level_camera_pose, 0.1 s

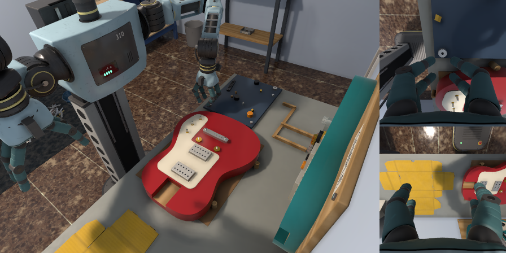R -304 363 298, 0 100 0, 60 0 80, 112, tips 19 -66 131, 19 66 131, -19 66 131, -19 -66 131. L 24 629 782, -5 100 -7, 79 0 -61, 26, tips 18 21 130, 19 -21 131, -19 -21 131, -19 21 131. Base. Camera 684, -5 71 71, 100 7 0
R424591324500600500560500580112t500500500i500500500m500500500r500500500 L506657445495600493579500439026t500500500i500500500m500500500r500500500 B500500500

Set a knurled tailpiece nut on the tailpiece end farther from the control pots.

L506658445495600493579500439026i500501500
